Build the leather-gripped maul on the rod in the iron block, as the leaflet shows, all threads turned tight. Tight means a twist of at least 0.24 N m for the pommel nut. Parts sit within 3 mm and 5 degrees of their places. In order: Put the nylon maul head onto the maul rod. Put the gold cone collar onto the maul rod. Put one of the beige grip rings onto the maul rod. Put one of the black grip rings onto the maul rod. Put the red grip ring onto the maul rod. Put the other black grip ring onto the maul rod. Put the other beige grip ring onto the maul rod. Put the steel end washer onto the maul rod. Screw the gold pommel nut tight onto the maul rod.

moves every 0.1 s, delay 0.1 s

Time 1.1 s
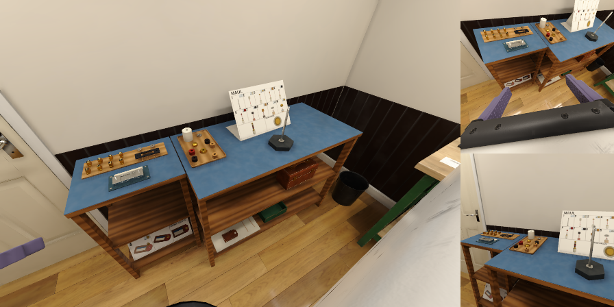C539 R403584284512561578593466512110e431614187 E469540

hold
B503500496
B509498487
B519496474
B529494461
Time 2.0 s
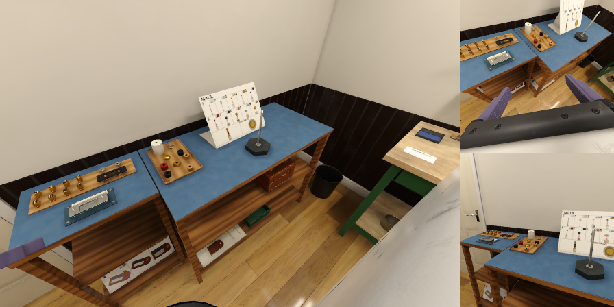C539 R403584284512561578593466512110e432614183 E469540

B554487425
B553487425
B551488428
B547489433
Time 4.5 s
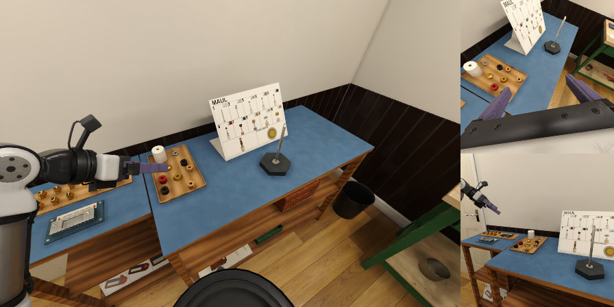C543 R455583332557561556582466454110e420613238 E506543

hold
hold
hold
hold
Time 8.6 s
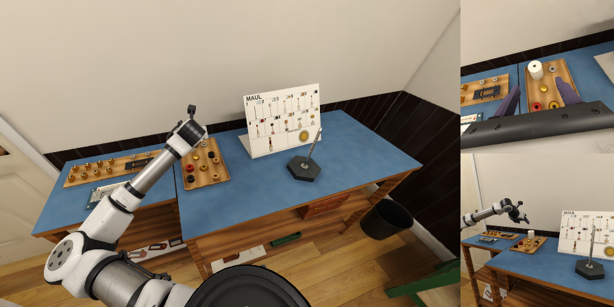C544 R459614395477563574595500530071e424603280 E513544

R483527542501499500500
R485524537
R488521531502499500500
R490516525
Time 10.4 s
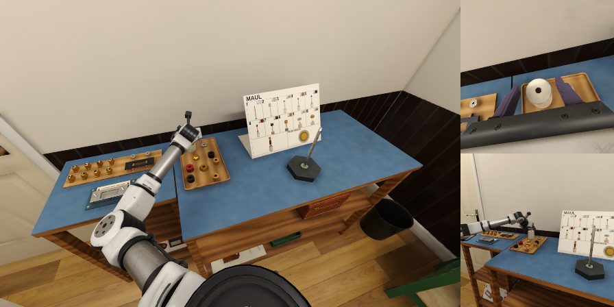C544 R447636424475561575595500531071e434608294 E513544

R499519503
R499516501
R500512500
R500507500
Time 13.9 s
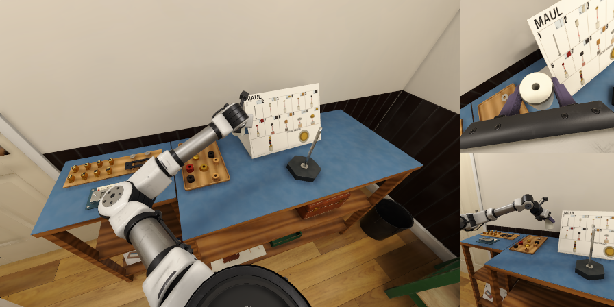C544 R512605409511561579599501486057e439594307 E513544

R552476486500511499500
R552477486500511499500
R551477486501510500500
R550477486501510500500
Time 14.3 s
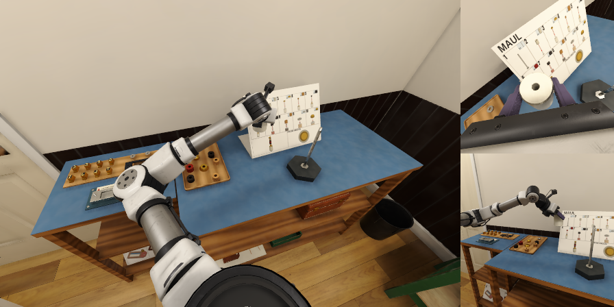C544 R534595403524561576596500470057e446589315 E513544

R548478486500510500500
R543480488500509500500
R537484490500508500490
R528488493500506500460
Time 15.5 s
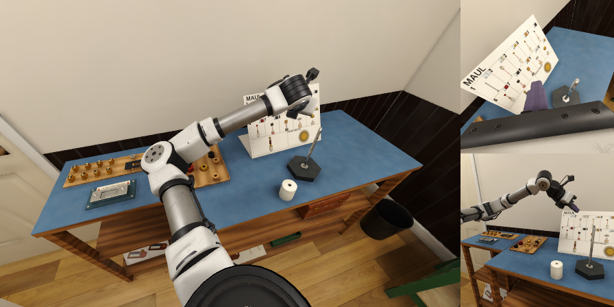C544 R561583396538560570588500452000e460580326 E513544

R500504497500500500540
R499513489500502500540
R498524480500503500540
R496533473500504500540
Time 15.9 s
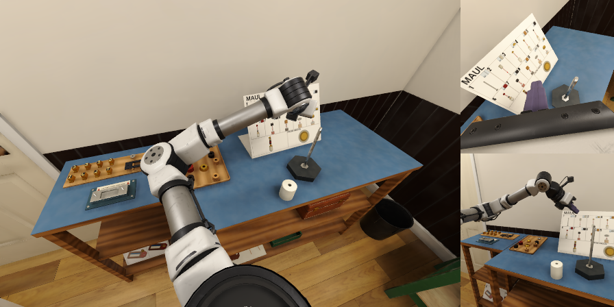C544 R561585394538561570587500452000e459582325 E513544

R496538468500505500540
R497541466499506500540
R497542465499506500536
R497542465499505501500
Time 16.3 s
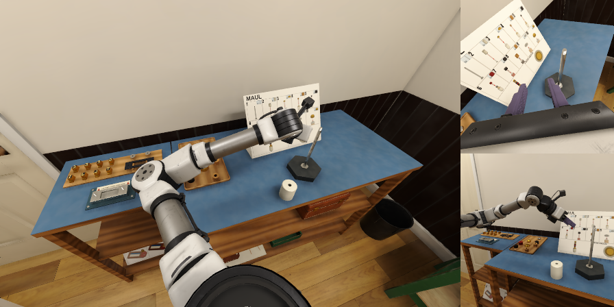C544 R560600381543560567584500446049e452593319 E513544

R497542466500505501500
R497541467500505500500
R496538469499505500500e486523476
R497532472499505500500e488517479
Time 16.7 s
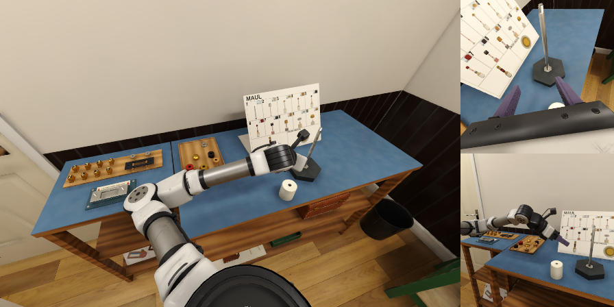C544 R559618366548561563580501439071e446606309 E513544

R498527477499504500500
R499522482499503500500
R499516487
R499510492500501501500
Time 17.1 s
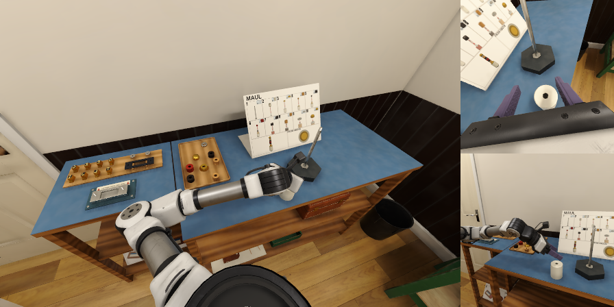C544 R558630356552561560576500435071e442613301 E513544

R499505496
R500503498
R500501499
hold
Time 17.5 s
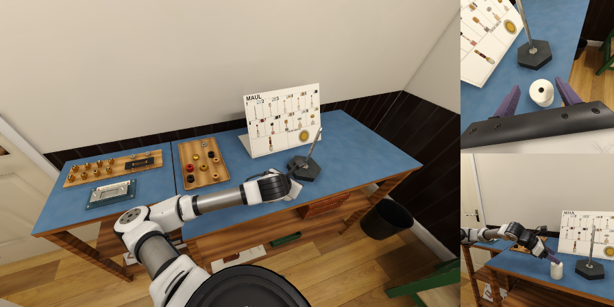C544 R558633354552562559575500434071e441614299 E513544

hold
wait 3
R503509502
R506518504500501499500
R506522504
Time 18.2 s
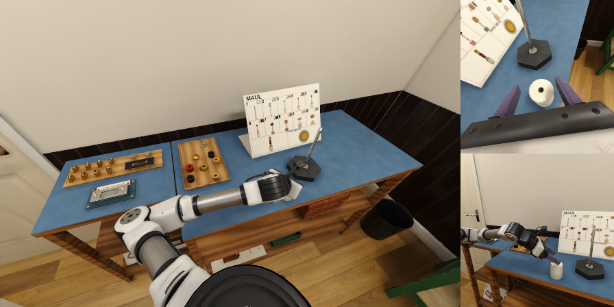C544 R558634354552562559575500434071e441615299 E513544

R504520503
R502518501
R500515501
R500511500
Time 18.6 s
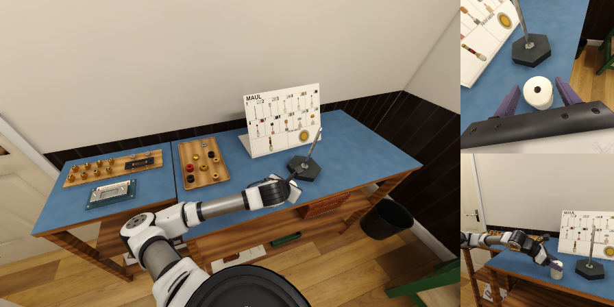C544 R560643355553561559575500433071e443620297 E513544

R500507500
R500503500
hold
hold
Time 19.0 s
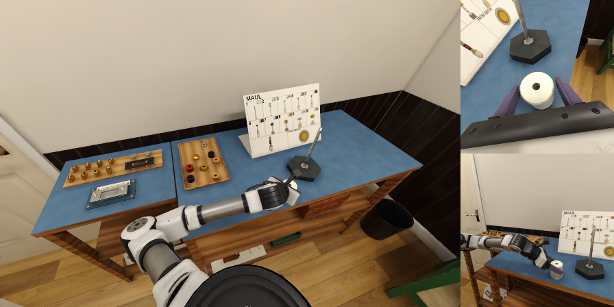C544 R560646355553561559575500434071e443622296 E513544

R500500500500500500460
R500500500500500500460
R500500500500500500460
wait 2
R500500500500500500460
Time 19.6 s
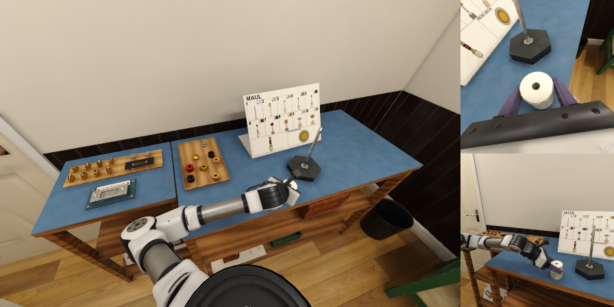C544 R560646355553561559575500433060e443622296 E513544

R500500500500500500490
R500500500500500500490
R500500500500500500490
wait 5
R500492500e499492505
R500485500
R500482500
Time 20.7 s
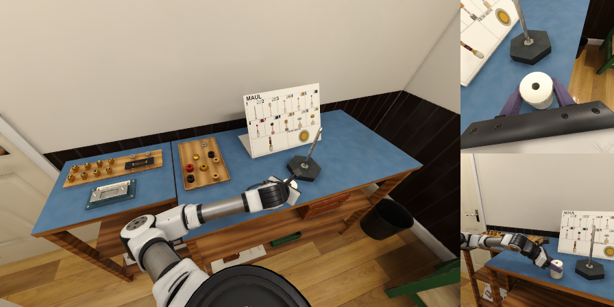C544 R560644355552561559575500434056e443621297 E513544

R500486499
R500490500
R500495500
R500497500
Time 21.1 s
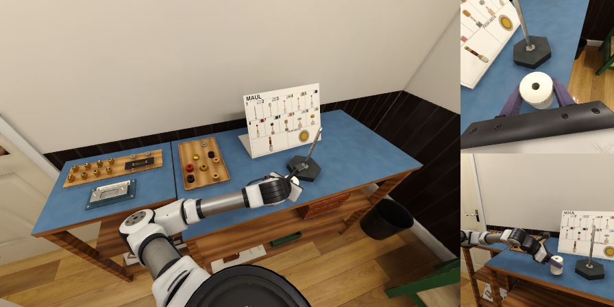C544 R560639355553561559575500434056e443618299 E513544

hold
R500499500
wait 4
R500486500
R500472501
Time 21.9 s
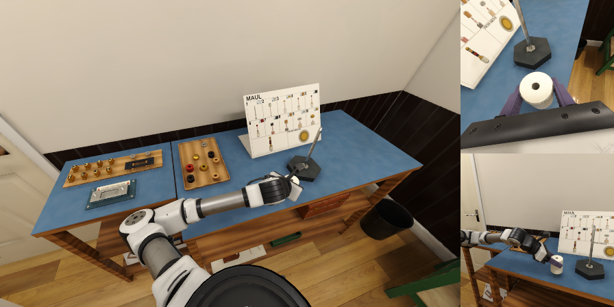C544 R560639355553561559575500434056e443617299 E513544

R502462505500499500500
R504457511500497500500
R507454518500496500500e514471529
R508453523500494500500e517468530
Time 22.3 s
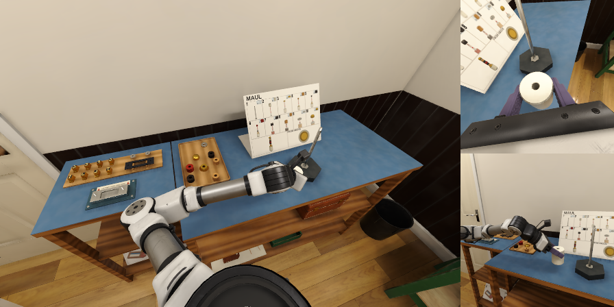C544 R561624358551562560576500435056e445610306 E513544

R509453525501494500500e521467529
R509453525501494500500
R508454525500494500500
R508455524500494500500
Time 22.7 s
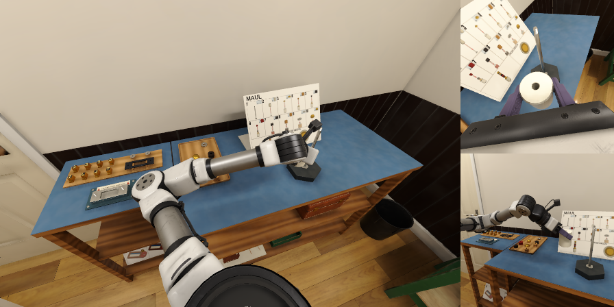C544 R564605368546562564581500442056e452597318 E513544

R508461521501495500500
R507467518501496500500
R504474515501496500500
R503479511500497499500
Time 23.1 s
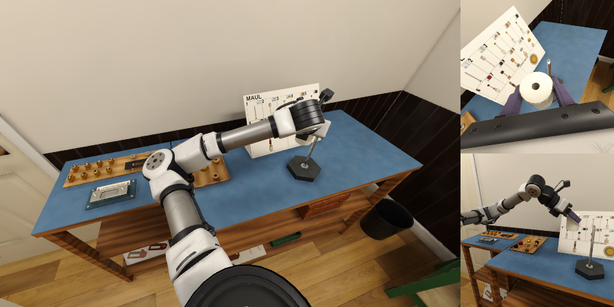C544 R567588377541562567585500448056e460585325 E513544

R502486507
R501493504500499500500
R500497502
R500498500
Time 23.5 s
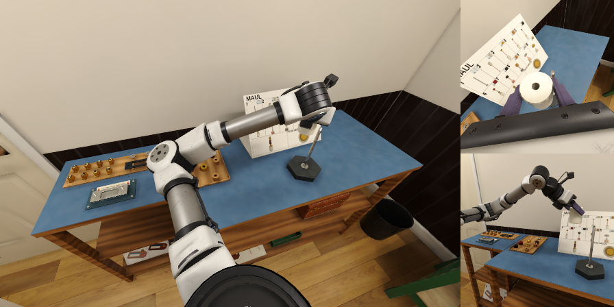C544 R568582381539562568587500450056e463581327 E513544

hold
hold
hold
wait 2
R512499506
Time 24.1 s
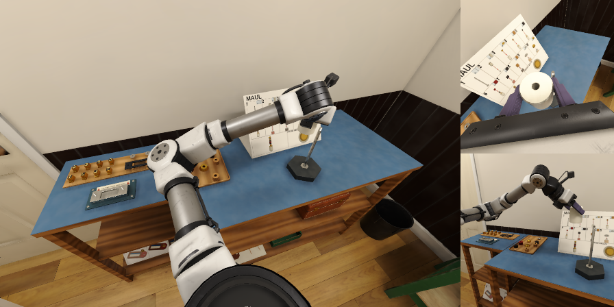C544 R568581381539562568587500451056e463580327 E513544

R525499512
R533499516
R533499516
R529499514
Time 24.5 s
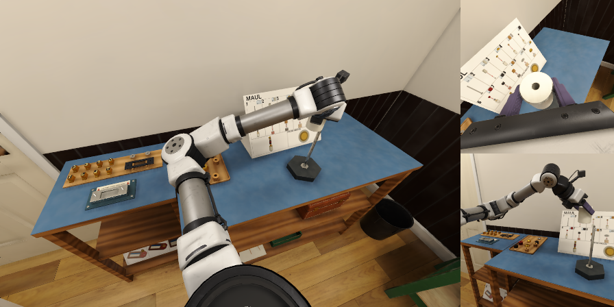C544 R579581386539562568587500451056e471578331 E513544

R523500511
R514503507
R505506503
R500505500
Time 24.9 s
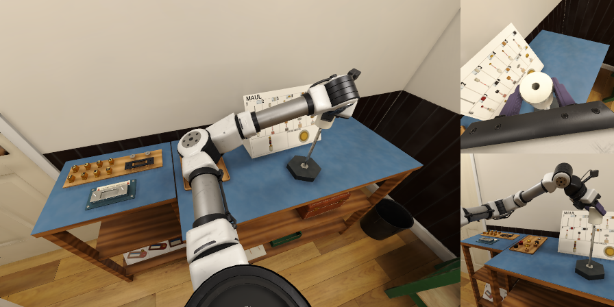C544 R587582390539562568587500451056e481577334 E513544

hold
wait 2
R500501500
R500503500
R500505500501500500500
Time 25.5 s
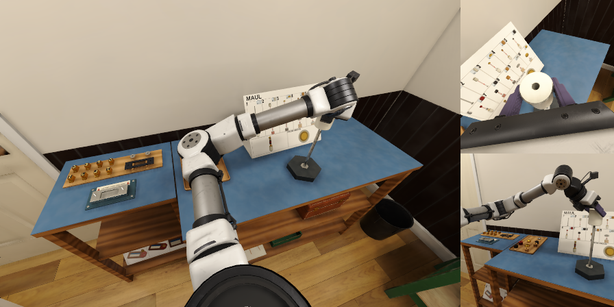C544 R587584390539562568587500451056e481578334 E513544

R500505500
R500504500
hold
hold
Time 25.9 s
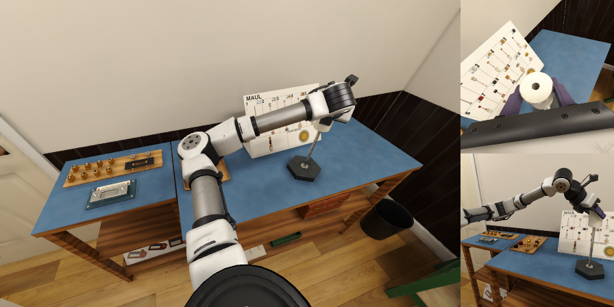C544 R587586390539561569587500451056e480579334 E513544

hold
R500506499
R500518500
R500530500
R500535500
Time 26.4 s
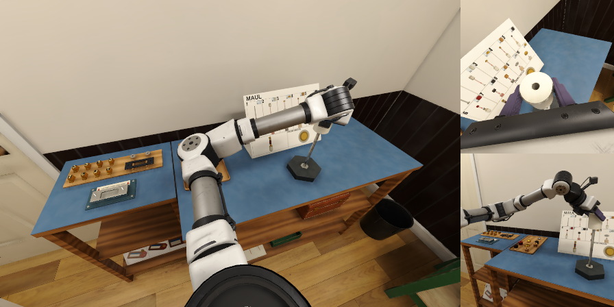C544 R587589390539561569587500451056e480581334 E513544

R500536500
R500537500
R500537500
R499537500
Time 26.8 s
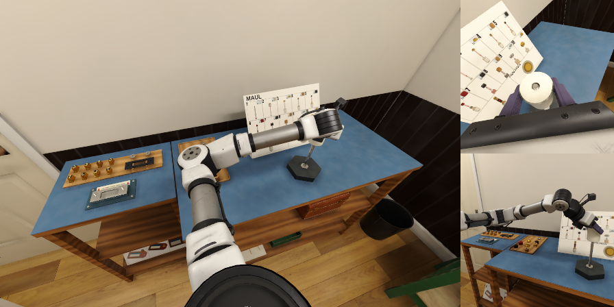C544 R587605390539561569587500450056e478590333 E513544

R499537500
R500537499
R500537499
R500536500500500499500
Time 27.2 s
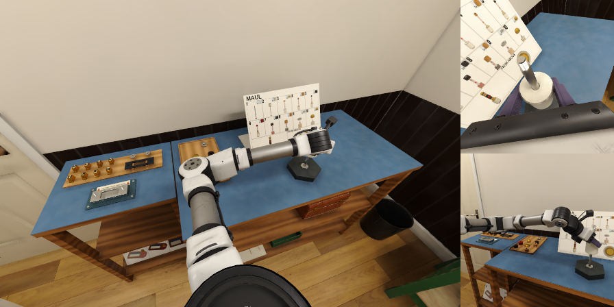C544 R587621390539561569587500450056e477600330 E513544

R500532500
R500527500
R500520500
R500513500
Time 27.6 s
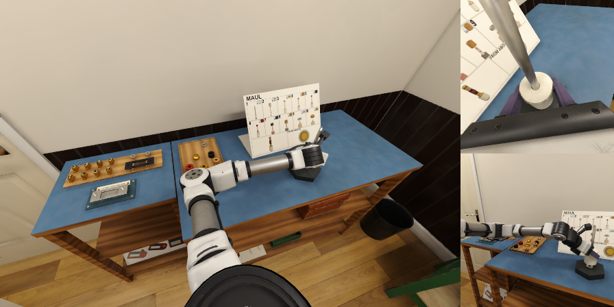C544 R587633390540561569587500450056e477608327 E513544

R500507500
hold
hold
hold
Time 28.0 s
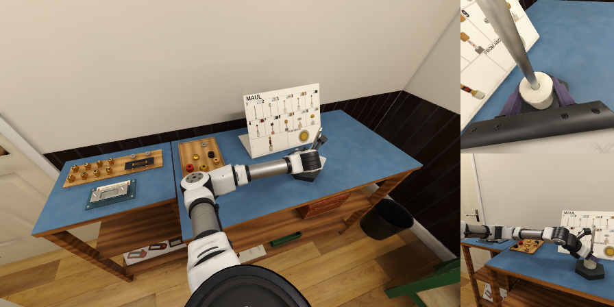C544 R587638390540561569587500450056e477610327 E513544

R500500500
R500501500
R500503500
R500504500
R500500500
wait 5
R500500500500500500514
hold
hold
hold
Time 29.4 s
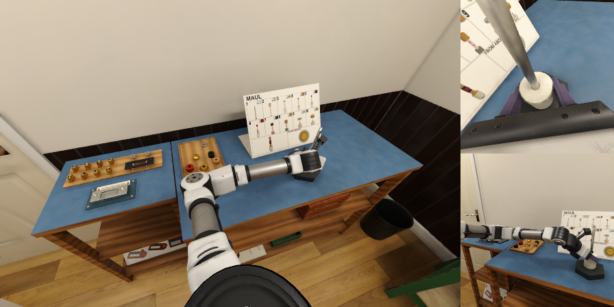C544 R587638390540561569587500450056e477610327 E513544

hold
hold
hold
hold
R495492492
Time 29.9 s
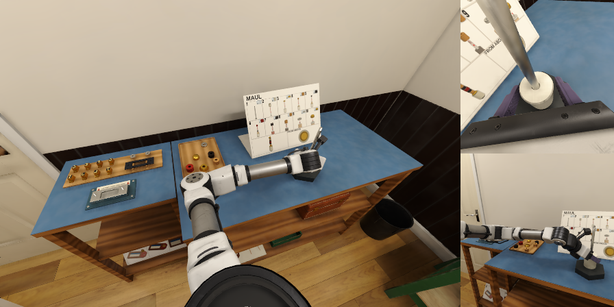C544 R587638390540561569587500450070e477610327 E513544

R489484482500500500481
R478478476500499500500
R469479476499497500500
R457489485499493500500
